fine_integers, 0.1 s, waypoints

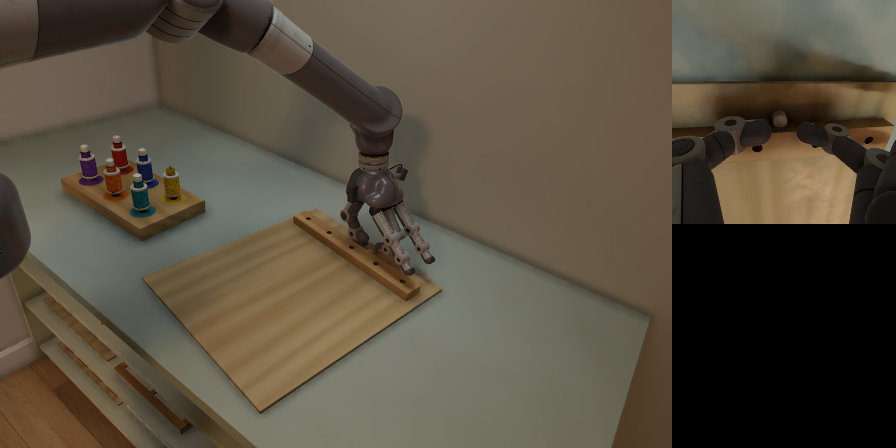R 725 -225 35, -4 -14 -99, -31 -94 14, 24, tips 0 -25 158, 30 125 157, 0 23 160, -30 125 157. Base. Camera -55 -521 606, 76 37 -53, 49 -87 8
72452,-22465,3482,29597,-4826,-326,2424,0,-2475,15756,3034,12451,15722,0,2279,16015,-3034,12466,15703,0,0,0

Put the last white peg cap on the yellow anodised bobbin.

72568,-22565,1665,29601,-4793,-215,1511,0,-2034,15757,3034,12444,15732,0,1838,16017,-3034,12476,15731,-6,1,-1
